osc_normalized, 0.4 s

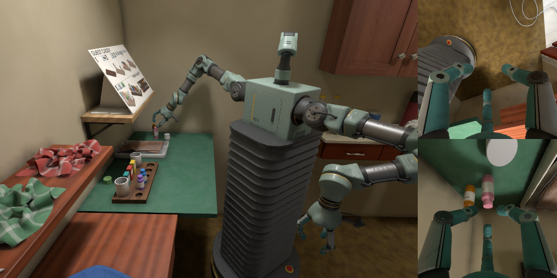R 287 -771 917, 43 -44 -79, 89 32 31, 39, tips 0 -28 146, 24 14 146, -23 14 146. L 245 415 905, 0 0 -100, 50 87 0, 60, tips 0 38 146, 33 -19 146, -33 -19 146. Base. Camera 857 648 1511, -52 -74 -43, -82 57 4

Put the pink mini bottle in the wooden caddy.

[0.053, -0.046, -0.089, 0.004, 0.015, -0.014, 0.46, 0.000, 0.000, 0.000, 0.000, 0.000, 0.000, 0.000, 0.000, 0.000, 0.000, 0.000, 0.000, 0.000, 0.000, 0.000, 0.16, 0.000, 0.000, 0.000, 0.000, 0.000, 0.000, 0.000, 0.000, 0.000, 0.000, 0.000, 0.000]
